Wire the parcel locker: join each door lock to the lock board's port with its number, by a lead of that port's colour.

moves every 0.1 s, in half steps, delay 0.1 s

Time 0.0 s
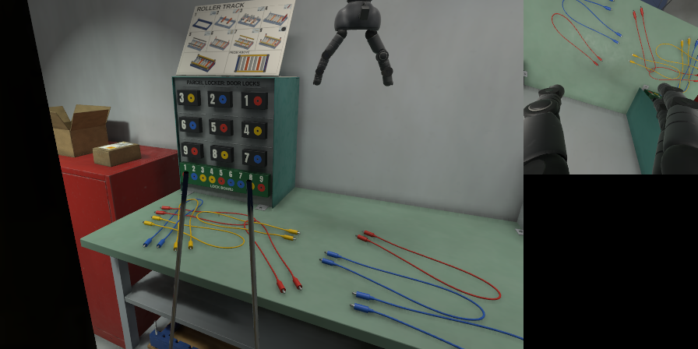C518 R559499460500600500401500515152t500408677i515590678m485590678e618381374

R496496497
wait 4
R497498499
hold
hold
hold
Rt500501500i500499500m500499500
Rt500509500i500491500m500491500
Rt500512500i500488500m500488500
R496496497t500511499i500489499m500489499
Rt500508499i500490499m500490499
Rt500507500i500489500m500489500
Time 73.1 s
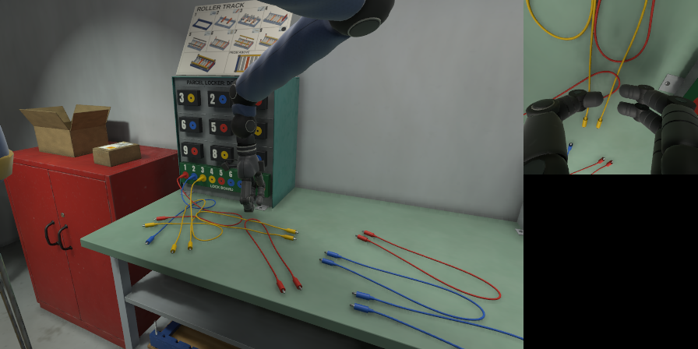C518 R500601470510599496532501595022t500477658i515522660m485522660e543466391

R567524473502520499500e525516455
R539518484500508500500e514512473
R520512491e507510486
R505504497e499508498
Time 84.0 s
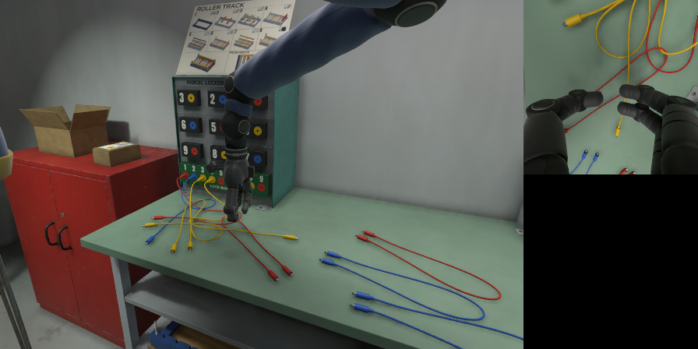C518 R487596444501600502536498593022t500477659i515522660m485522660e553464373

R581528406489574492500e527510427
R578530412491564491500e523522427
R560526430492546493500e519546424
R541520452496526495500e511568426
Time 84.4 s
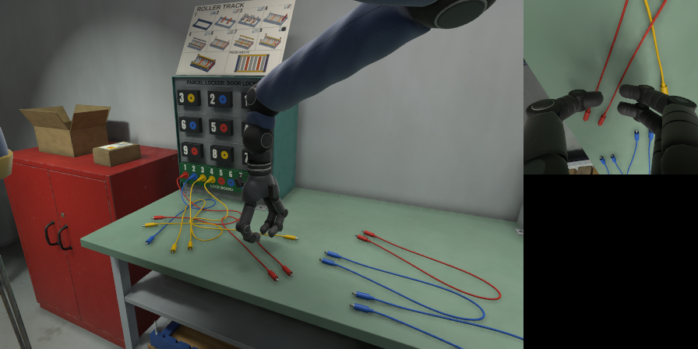C518 R504602426505600494573501568022t500477659i515522660m485522660e559469356

R529518464498514496500e504578429
R523516474498508496500e502556448
R514514482
R506504493
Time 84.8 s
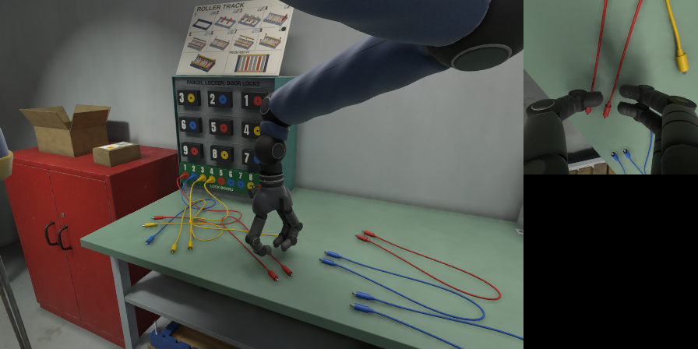C518 R509606420506599492578500562022t500477659i515522660m485522660e560480346

R498500496
hold
hold
R501502493500502500500
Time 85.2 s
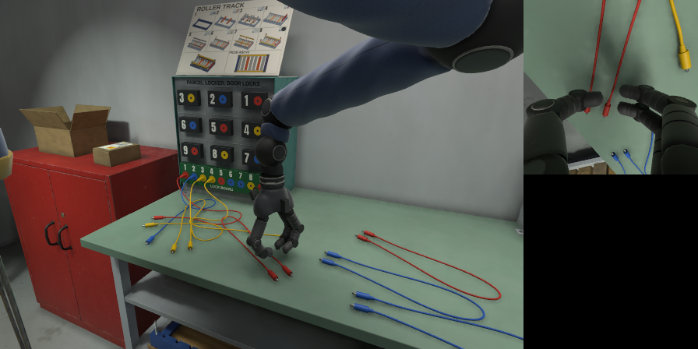C518 R510606420506599492578500562022t500477659i515522660m485522660e560480346

R507506488
R511514481500504500500
R513518476500504500500t500505500i500496500m500496500
R513522476500504500500t500506500i500495500
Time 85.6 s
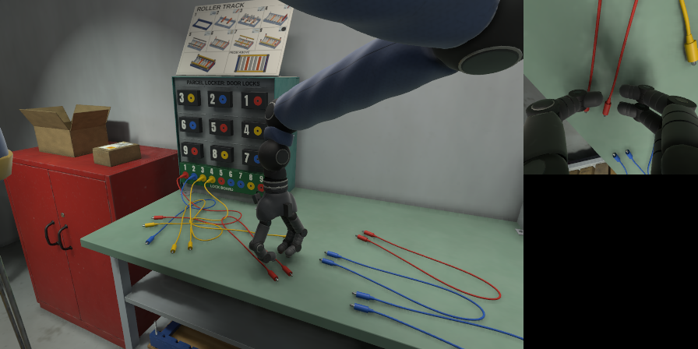C518 R512610416506599491580500560021t500478659i515521660m485521660e561481342

R510520480i500495500m500495500
R507516486t500504500i500495500m500495500
R502508490t500503500i500495500m500495500
Rt500503500i500495500m500495500
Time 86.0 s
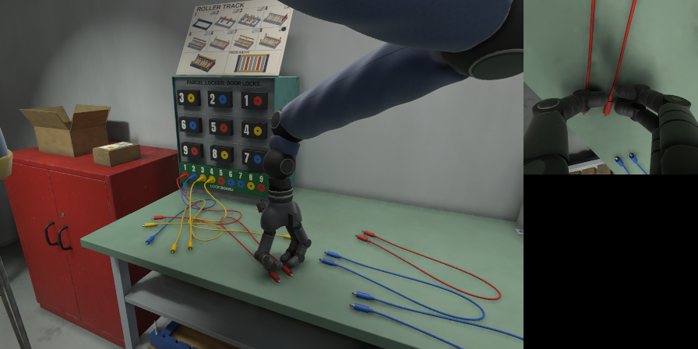C518 R514613413506599491580501560008t500484659i515515660m485515660e561482339

Rt500503500i500495500m500495500
R499500498t500504500i500495500m500495500
Rt500499500i500495500m500501500
R499498498i500495500
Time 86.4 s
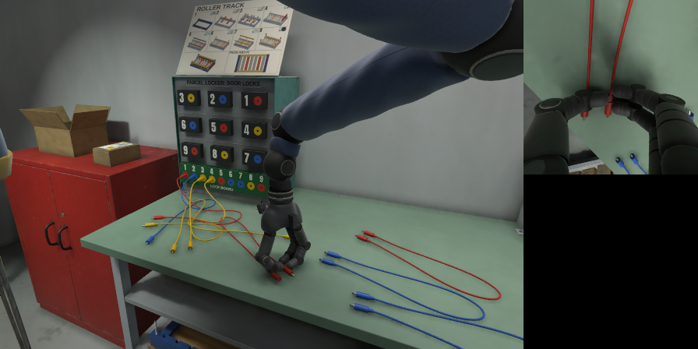C518 R514613413506599491580501560003t500485660i515510660m485512660e561482339

Ri500495500
Ri500495500
Rt500503498i500499499m500498499
Rt500505498i500499499m500497499
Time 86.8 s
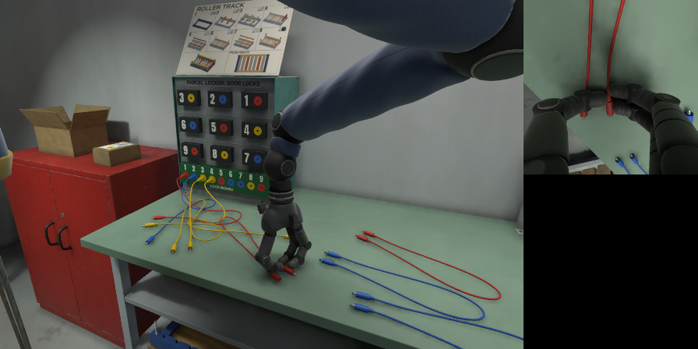C518 R514613413506599491580501560003t500484659i515505660m485514660e561482338

Ri500499498
Rm500496499
Rt500505497i500497498
Rm500495498
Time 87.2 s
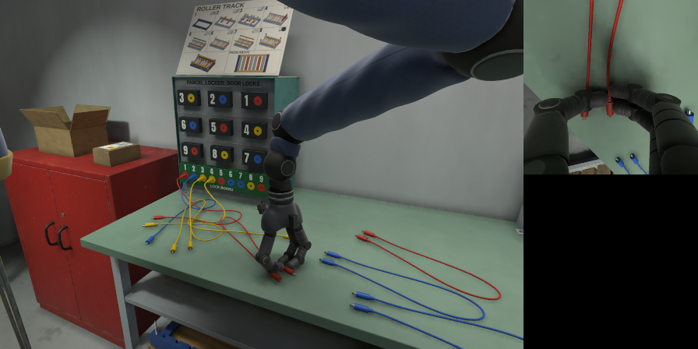C518 R514613413506599491580501560002t500485659i515506660m485513660e561482339

R497496499t500506497
R496488502i500496498
R492476506t500507496m500494497
R479464521503492501500t500507496i500495497
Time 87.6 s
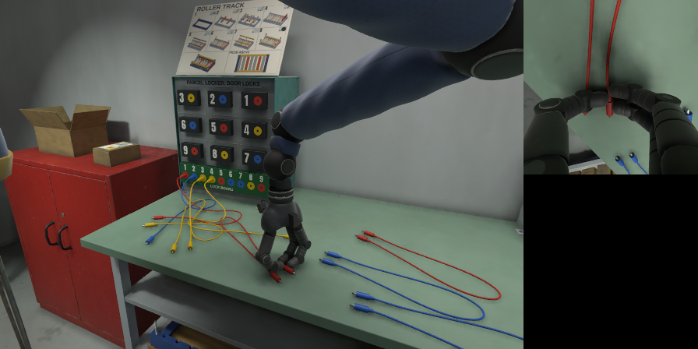C518 R514611413506599491580500560001t500486659i515506660m485513660e561481339

R466454536504482503500t500508495m500493497
R451450554504466505500i500495497e495484545
R439452571505452506500t500509495i500494497e491484560
R427456584508440507500m500493497e485492567
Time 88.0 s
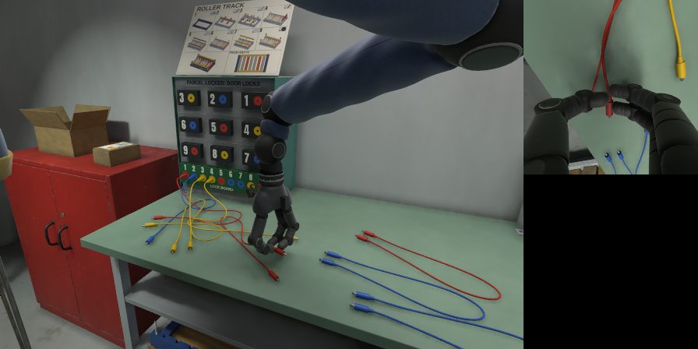C518 R505602424504600496565500576001t500486659i515506660m485513660e560478348

R425460589510434506500e482496569
R424466592512432506500t500510494i500493496m500491496e480496569
R423468594513432505500e476496571
R422474592512432503500t500511494i500492496m500491496
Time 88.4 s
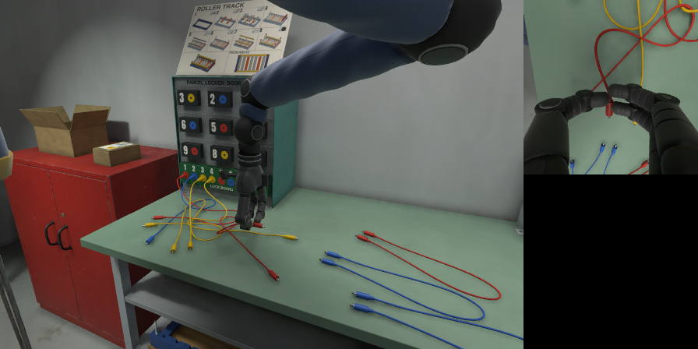C518 R489595444500600504521496598000t500486659i515505660m485512660e555477363

R423476594514432502500t500512493m500490496
R424482596515432499500
R427486597514432498500t500513492i500491495m500489495e468500568
R427488597516432497500e465496570
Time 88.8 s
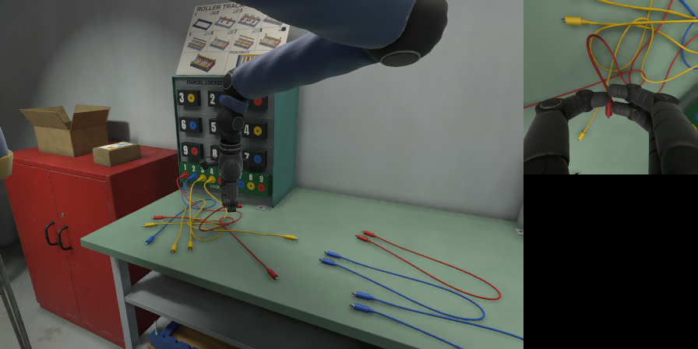C518 R473592464496599513472487595000t500487659i515504660m485512660e548477379

R426490601518432496500e462496569
R434496602519436493500e460500565
R435500606519438493500e458502564
R448508600515448495500e454506562
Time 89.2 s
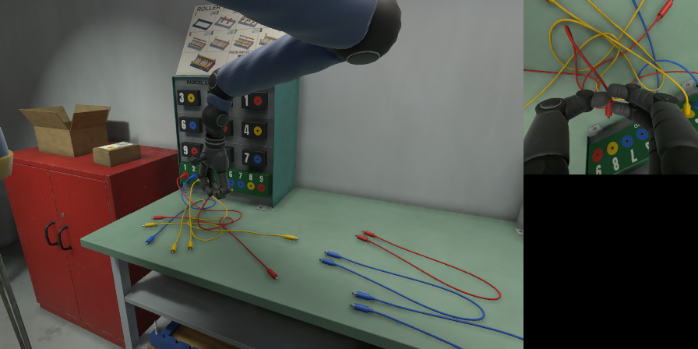C518 R459591487491597521431479569000t500487659i515504660m485512660e538476395

R460514597513460494500
R479516585509474496500
R497514568505488497500
R508508545504496500500
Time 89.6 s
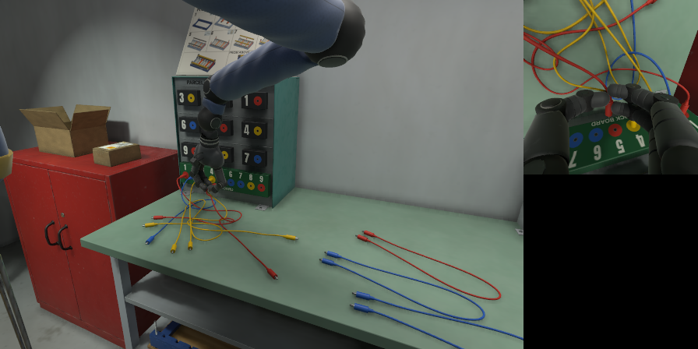C518 R453595505489596524417478551000t500487659i515504660m485512660e529478406

R508502525
R504500509
R498498501502500499500
hold
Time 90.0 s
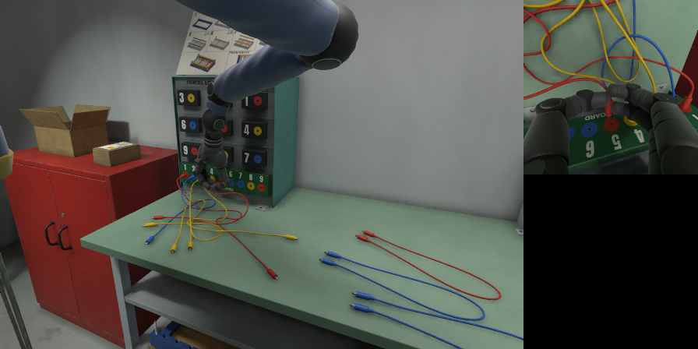C518 R455596509489596526417477551000t500487659i515504660m485512660e528479407

hold
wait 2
R499498498
hold
hold
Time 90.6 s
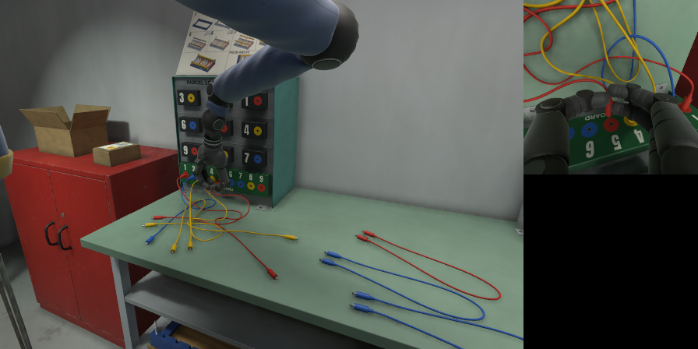C518 R455596509489596526417477550000t500487659i515504660m485512660e528479407

hold
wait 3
R501498502499496498500
R503498505501492497500
R502500510501490497500
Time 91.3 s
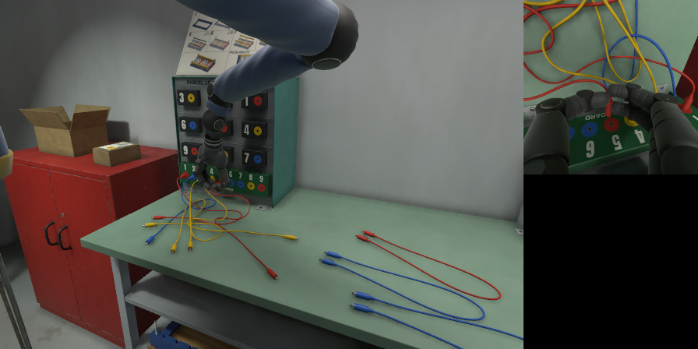C518 R455596509489596526415478548000t500487659i515504660m485512660e528478407

R503500512503488496500
R503498512503488496500
R505498511501490497500e494492510
R503498512
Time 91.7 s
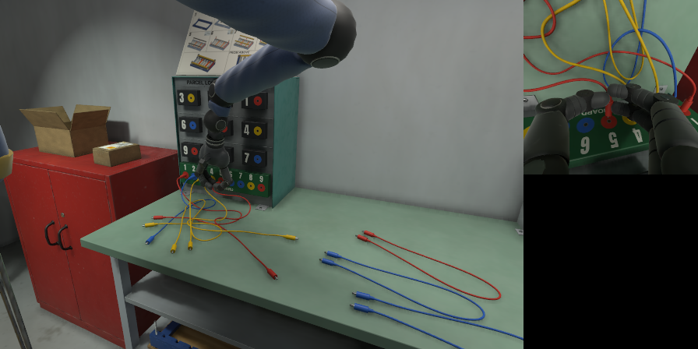C518 R456596512489596526411479541000t500487659i515504660m485512660e527477409

R503496512
R503492512
R505490511
R505490515
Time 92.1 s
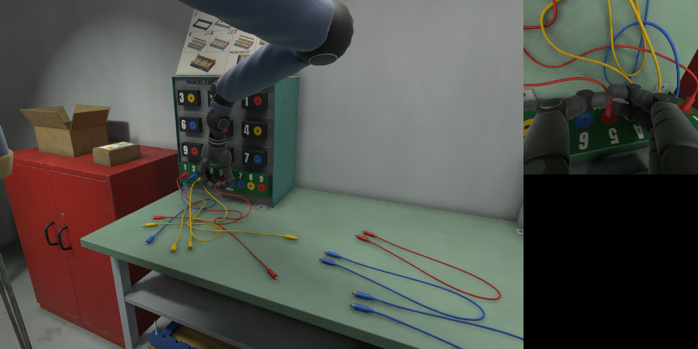C518 R457596514489596525411479540000t500487660i515504660m485512660e526476410

R508492521
R508492521
R507494514
R507494514
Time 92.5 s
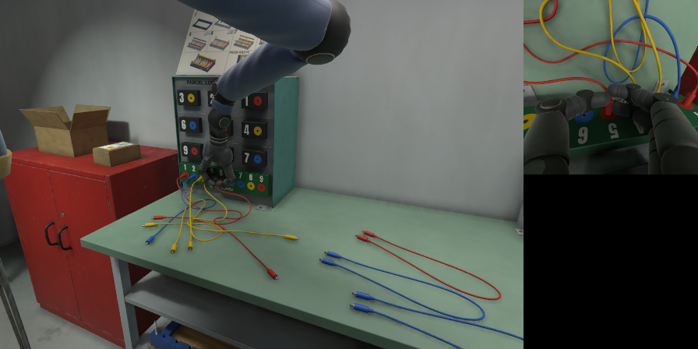C518 R458595516489596525411479540000t500487659i515504660m485512661e525476410

hold
hold
R503496507t500511493i500494496m500490495
R500498500t500503496i500503498m500498497
Rt500494498i500514500m500506499
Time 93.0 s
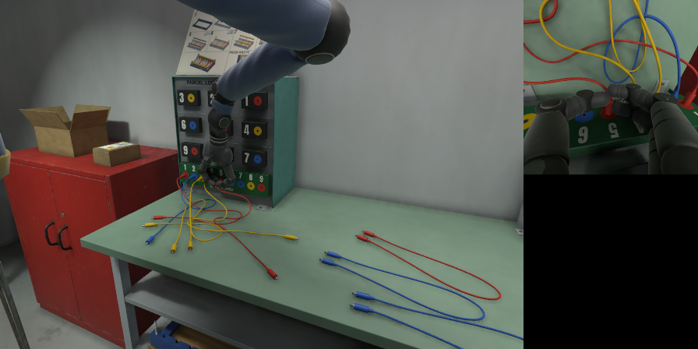C518 R458595516489596526411479540000t500487659i515504659m485512661e526476410

R498498501t500490500i500517501m500509500
Rt500490501i500516502m500510501
R495494494i500508501m500506501
R496484482t500498500i500502500m500502500
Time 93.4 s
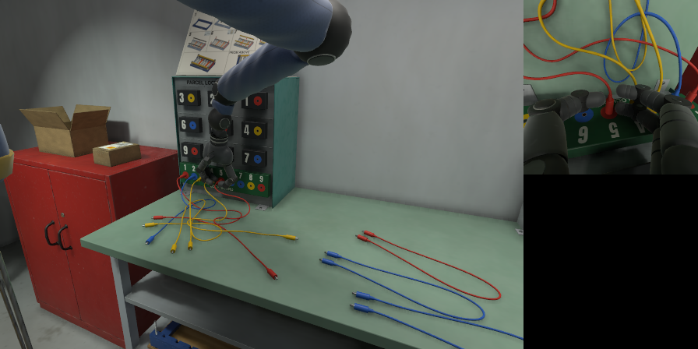C518 R458596516489596526411479540021t500478659i515521660m485521660e526476410

R497474466
R505470436t500501500e537482462
R518472407500498500500e557480438
R537480387499492498500e566482420
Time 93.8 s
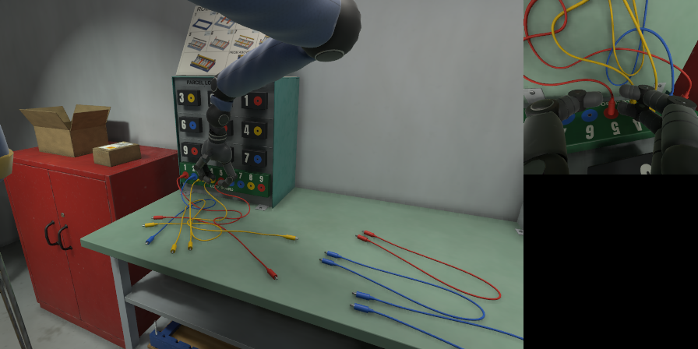C518 R459591506489596526411479540022t500477659i515522660m485522660e534472402

R553486384498486496500
R565494385499476494500
R574500385498466492500
R577502388496460491500e556474403
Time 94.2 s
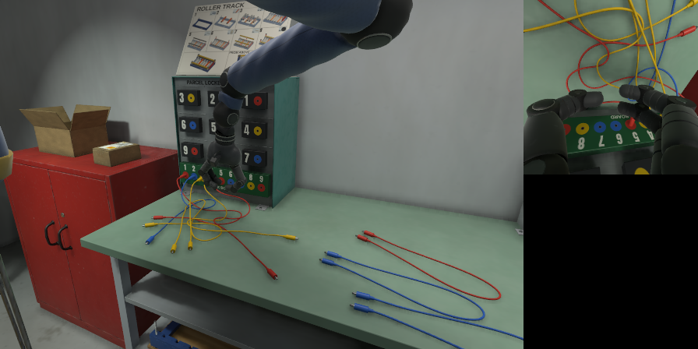C518 R471589482489596525406482528022t500477659i515522660m485522660e549469381

R579502396496458491500e548470406
R583504396498456490500e545476399
R584506398498458490500e541480396
R588508396498458490500e536482394
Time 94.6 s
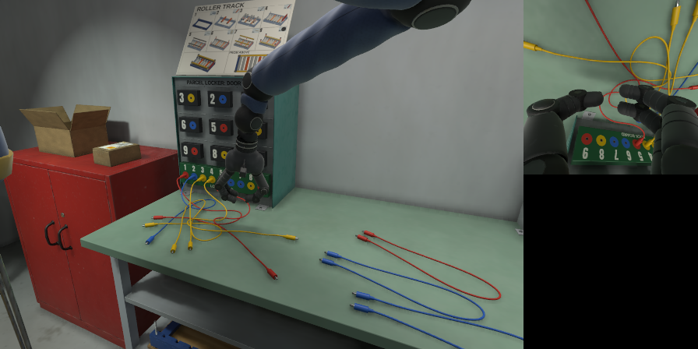C518 R489590460489597521401489498022t500477659i515522660m485522660e559463360

R587508399496458491500e531484397
R589508402497458493500e523486400
R588510405497456493500e521486399
R591510403498456492500e516484399
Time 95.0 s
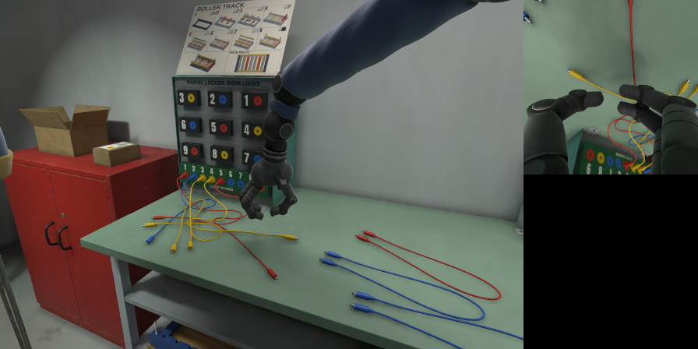C518 R508592439489598516405495468022t500477659i515522660m485522660e565460338

R591512403498458492500e513484401
R592512405497458495500
R591512408497458495500
R593514407497456495500
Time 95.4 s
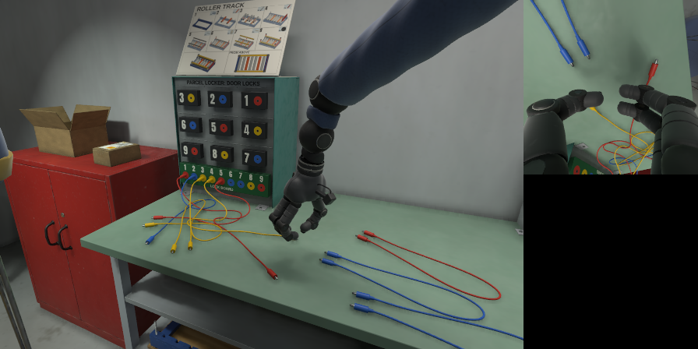C518 R528595419489599512420498440022t500477659i515522660m485522660e567457317

R593514407497456495500e498494421
R594516409497458495500e496490427
R593516411497462495500e495494438
R589518413498468496500e493498439
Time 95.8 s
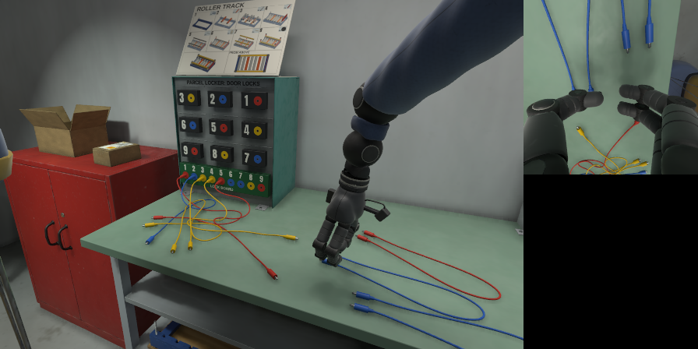C518 R549599399490599507442500418022t500477659i515522660m485522660e566456300

R579518425498474496500e493502452
R567520435499484498500e495502467
R551520449499492498500
R529518468
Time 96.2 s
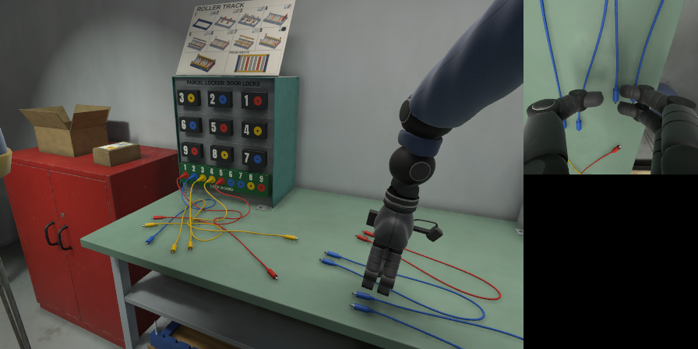C518 R565604384490599505456500410022t500477659i515522660m485522660e565456291

R513510485
R502506495
hold
hold
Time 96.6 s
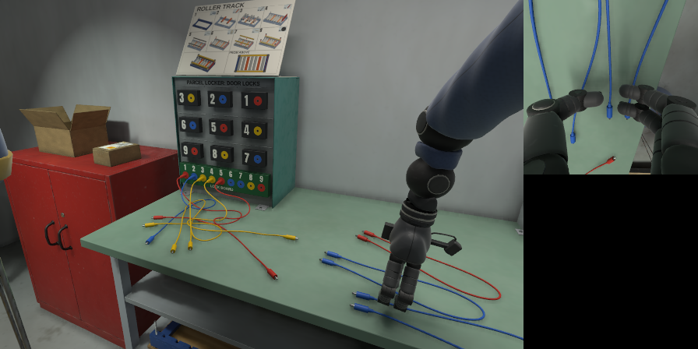C518 R568607381490599504457500410022t500477659i515522660m485522660e565456291

hold
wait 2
R498496501
R496494502
hold
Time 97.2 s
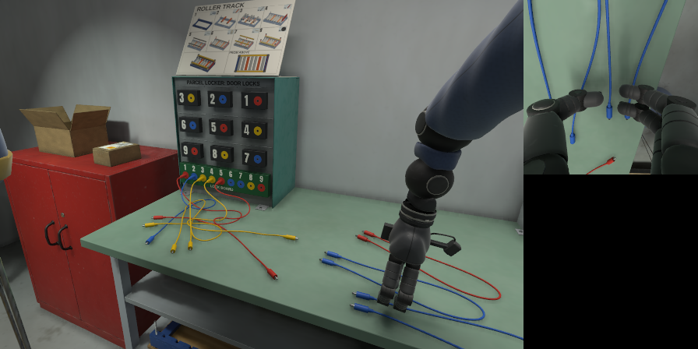C518 R569607381490599504457500410022t500477659i515522660m485522660e565456291

R497496499
hold
hold
R496500500500498500500
R494504501
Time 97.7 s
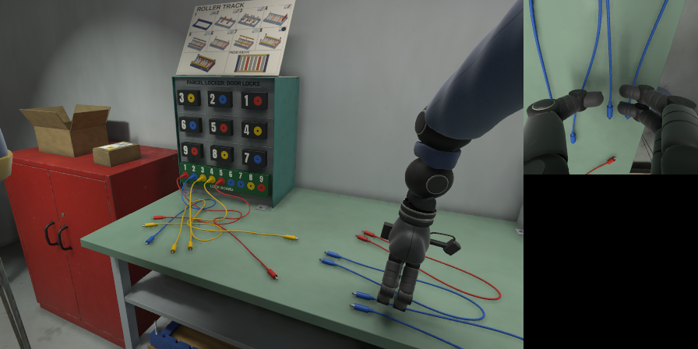C518 R568607381490599504457500410022t500477659i515522660m485522660e565456291

R493512503500496500500
R493518503500496500500
R490522502500496500500
R486522504502496499500
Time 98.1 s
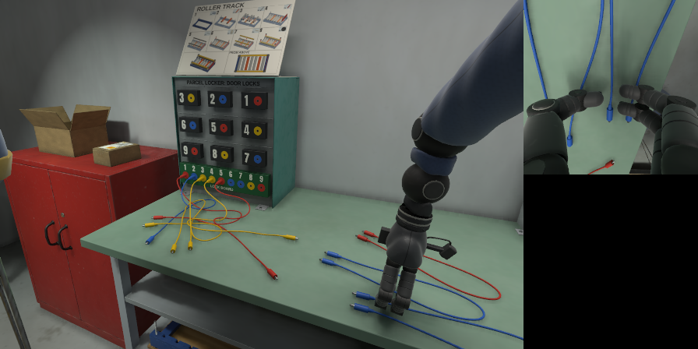C518 R567611382490599504460499409022t500477659i515522660m485522660e565457294

R481516507
R477508508
R474500510
R474498510
